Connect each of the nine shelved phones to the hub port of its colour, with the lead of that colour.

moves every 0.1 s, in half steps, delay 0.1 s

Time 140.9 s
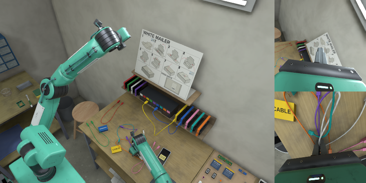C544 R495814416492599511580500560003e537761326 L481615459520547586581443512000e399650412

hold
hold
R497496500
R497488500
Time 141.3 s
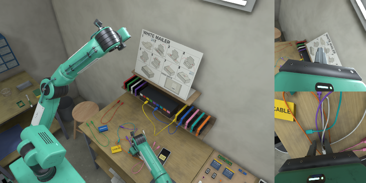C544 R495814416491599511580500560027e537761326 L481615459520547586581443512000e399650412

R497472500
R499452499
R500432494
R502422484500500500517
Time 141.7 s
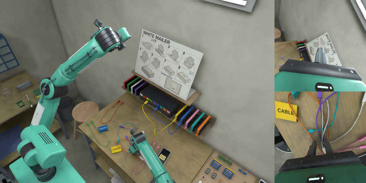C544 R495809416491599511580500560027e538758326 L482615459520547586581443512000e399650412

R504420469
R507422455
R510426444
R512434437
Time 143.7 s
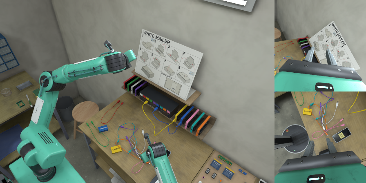C544 R510761384477590538584498555044e542741279 L489642456523547585586450505042e392652428

R539436460529506519500 L523600489501508510500e515524530
R541436462529506519500 L524600491501508510500e518526527
R539436460528506518500 L524600488500508508500e523528525
R541436459529506516500 L524602488500508508500e526528522
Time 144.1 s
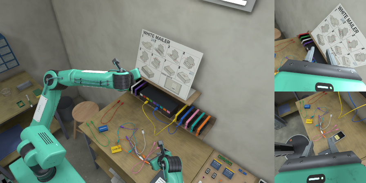C544 R519747376468575558586498550050e535739257 L495664453525548584590456499042e394657435

R539438460529506516500 L523600489500508508500e529530519
R536442463526506516500 L524600488501508510500e532532516
R529450470522504515500 L524600488501508510500e535534514
R520464478515502510500 L522600488500508508500e534534512
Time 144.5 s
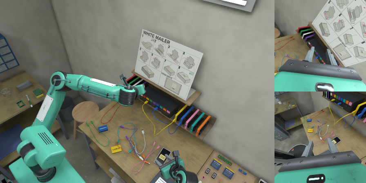C544 R528734367462556574589499546050e526736242 L501687450526549583592463493042e399663439

R510476488510502505500 L519600485500508508500e534534509
R503486494 L513600479500508508500e535534508
R499496499501500501500 L509598472500510508500e537534504
L505596468501508510500e537534501
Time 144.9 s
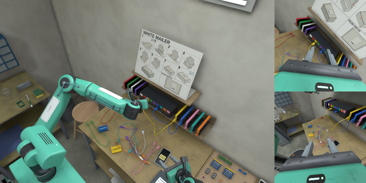C544 R531728363461547579589499545050e523734238 L506710446528551582594469487042e406671442

L502598465501508510500e540536498
L502598462500508508500e540536495
L502598465500508508500e543538493
L502598465501508510500
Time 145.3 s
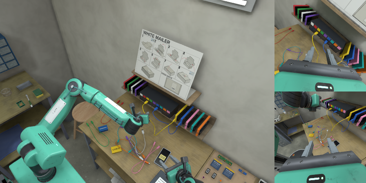C544 R532728363461547579589500545050e523735238 L508733439530552580595476480042e414678441

L502598465501508510500
L502598462500508508500
L504598463500508508500e544548483
L504596466503508509500
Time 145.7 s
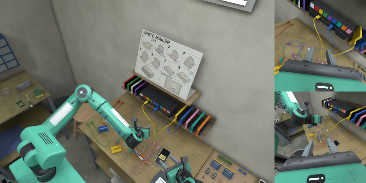C544 R532729363461547579589500545050e523734238 L509755430531554579595483474042e424688439

L506592472503510509500
L517588486500508508500
L531580504500508508500
L545572524500510508500e525578506
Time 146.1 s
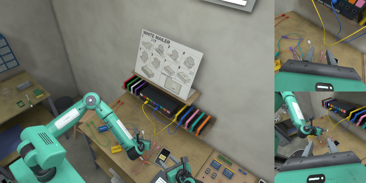C544 R531728363461547579589500545050e523734238 L512777425532555577594490468042e433699436

L556566538500510508500e521588513
L558564547501508507500e515590513
L555558544501508507500e514584506
L542552532500506506500e510582505
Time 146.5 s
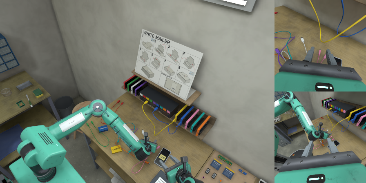C544 R532728363461547579589500545050e523734238 L523793432533557576592497462042e437717437

L528544523500504503500e506570503
L514532515e504544499
L504516504501502499500e503516494
L497506500
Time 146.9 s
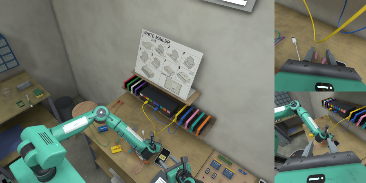C544 R532728363461547579589500545050e523734238 L531803438533558575591500459042e439731438

L497500500
hold
hold
hold
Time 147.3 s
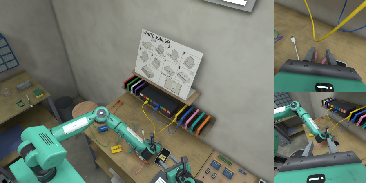C544 R531728363461547579589500545050e523735238 L531805438534557575591500459042e439731438

hold
hold
L500496500
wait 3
Re499484499 L490510501500502500477
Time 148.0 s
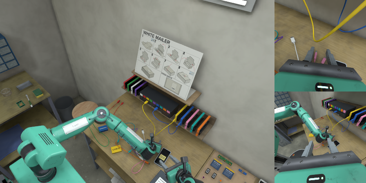C544 R532728363461547579589500545050e523735238 L531804438534557575591500459042e439731438

L484524501e497522508
L483536500500504500500e490544515
L484544501e493544510
L491534503e497526500
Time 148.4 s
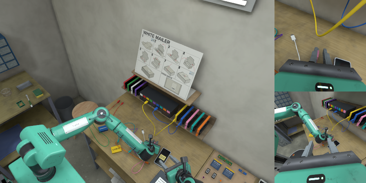C544 R531729363461547579589500545050e523733238 L529810437535557574590500457019e438735440

L496522498e503524494
L497510497e503516494
L497504500e499504499
hold
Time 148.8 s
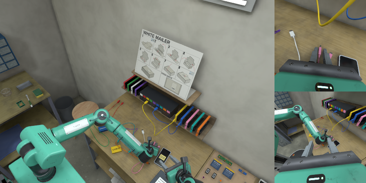C544 R531728363461547579589500545050e523733238 L528815438535557574590500457019e437740440

hold
L497504500499500501481
hold
L496502501
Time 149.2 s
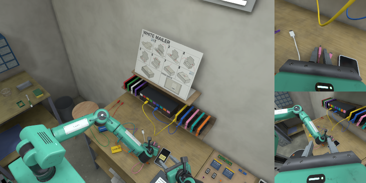C544 R531728363461547579589500545050e523733238 L528815438536557574590500457012e437739440

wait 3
L496500501
L496494501
L496486501
L497470500
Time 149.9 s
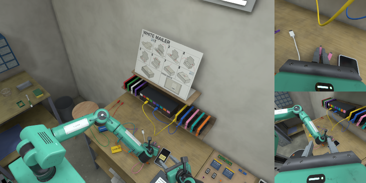C544 R532729363461547579589500545050e523733238 L528815438535557574590500457008e437739440

L497462500
L497472500
hold
hold
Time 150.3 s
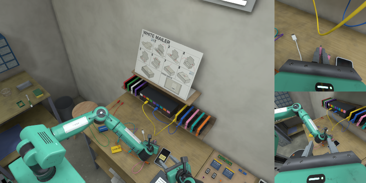C544 R531728363461547579589500545050e523733238 L528809438535558574590500457008e436735441

hold
L497488500
L496474498500502500500
L494452497496506501500
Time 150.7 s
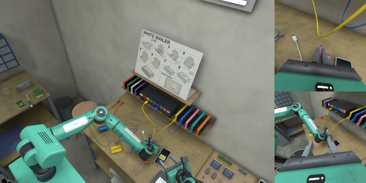C544 R532728363461547579589500545050e523733238 L528807438535557574590500457008e436735441

L493434493493508504500
L489414488490514507500e475436526
L485404484487520510500
L484398483484522512500
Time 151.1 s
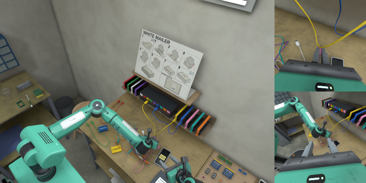C544 R532729363460547579589500545050e523733238 L526791436539563567586501448008e432725446

L484398480483524511500
L484396480483520505500
L482396481486514500500
L485400484489506491500e470456515
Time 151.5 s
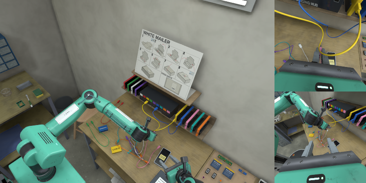C544 R531728363461547579589500545050e523733238 L523769432545573551576498436008e423711454

L486410485490500487500e474462511
L489428491493498487500e480474508
L492450494496496487500e487482504
L494474497
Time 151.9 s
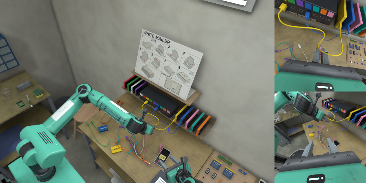C544 R531728363461547579589500545050e523733238 L521751429552572546575487436008e417702457

hold
hold
hold
hold
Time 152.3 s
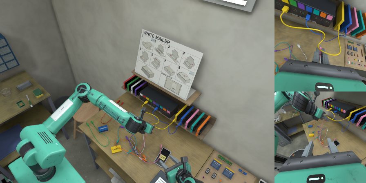C544 R532729363461547579589500545050e523733238 L521749429553571547576486436008e416701457

hold
hold
L496486498499498496500
L494470497497496491500
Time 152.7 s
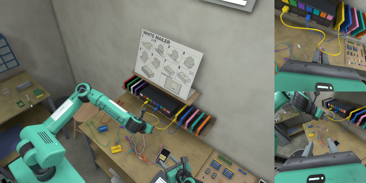C544 R531728363461547579589500545050e523733238 L521749429553571547576485437008e416701457

L492448494496494487500
L488428490495494480500
L483412488494492476500
L483400488494488473500e479464498
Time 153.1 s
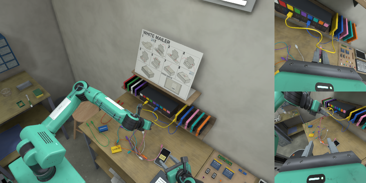C544 R532728363461547579589500545050e523733238 L519736427559566547576474441008e413697458

L485394487492488471500e480460494
L485394487492490471500e480464494
L483396488492490471500e482468492
L485400490492490474500e486470491
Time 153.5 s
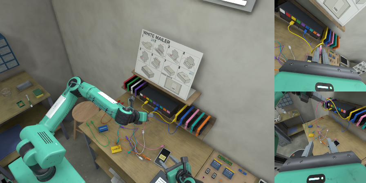C544 R532729363461547579589500545050e523733238 L516713424568555549573454449008e408689457

L486408491494490479500e490470487
L490422493496494484500
L493436496499496490500
L496442498
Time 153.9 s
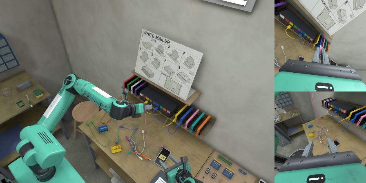C544 R531728363461547579589500545050e523733238 L514695423572547551569442456008e404682455

L496444498
L494440500
L496428501
L497418500
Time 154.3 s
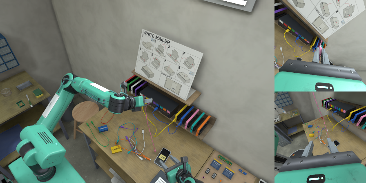C544 R532728363461547579589500545050e523733238 L514682423572546551569442456008e404678452

L496406498e498464469
L496398498e498462463
L496394498e503464459
R494498503 L496396498e504466455
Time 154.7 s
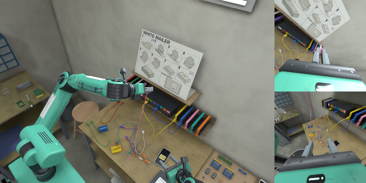C544 R531728363461547579589500545050e523733238 L514660423572547551569442457008e403670445

R490502512 L494396500
R484508524 L496396498
R475514543 L497394500
R467520559 L497398500
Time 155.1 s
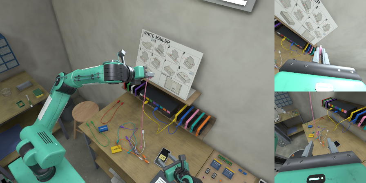C544 R529730367461547579589500545050e524734239 L514638423572547551569442457008e405662434

R464522564 L494408500
R466520560 L494422500
R473514545 L494442500
R482508528 L494464500
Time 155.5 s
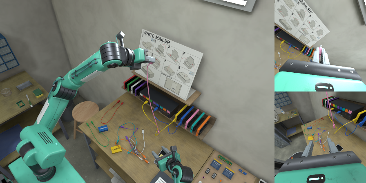C544 R523735381460547579589500545050e531738250 L514619423572547551569442457008e408656418

R490502512 L494482500
L496494501500500497500
R497498500
hold
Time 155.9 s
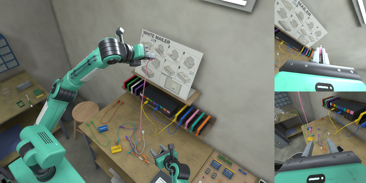C544 R521736383461547579589500545050e532739253 L514616423573546551568441456008e409655413

hold
hold
L493498498
hold
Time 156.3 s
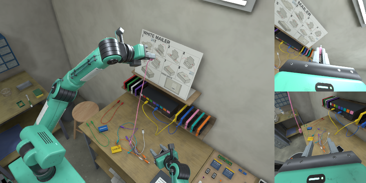C544 R521736383461547579589500545050e532739253 L514616423573546551568441456008e409655413

hold
hold
hold
hold
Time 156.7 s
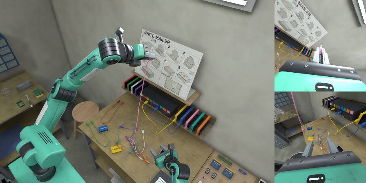C544 R521736383461547579589500545050e532739253 L514616423573546551568441456008e409655413

hold
hold
hold
hold
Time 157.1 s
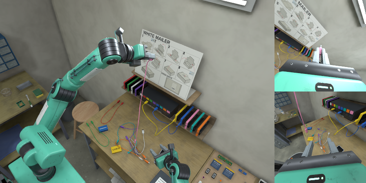C544 R521736383461547579589500545050e532739253 L514616423573546551568441456008e409655413

hold
hold
hold
hold
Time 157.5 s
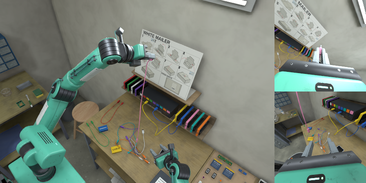C544 R521736383461547579589500545050e532739253 L514616423573546551568441456008e409655413

hold
hold
hold
hold
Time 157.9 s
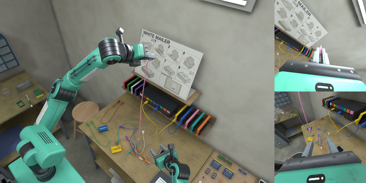C544 R521736383461547579589500545050e532739253 L514616423573546551568441456008e409655413

hold
hold
hold
hold
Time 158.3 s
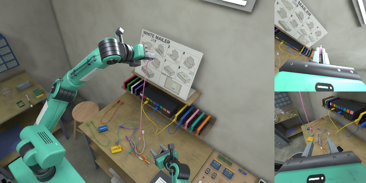C544 R521736383461547579589500545050e532739253 L514616423573546551568441456008e409655413

hold
hold
hold
hold
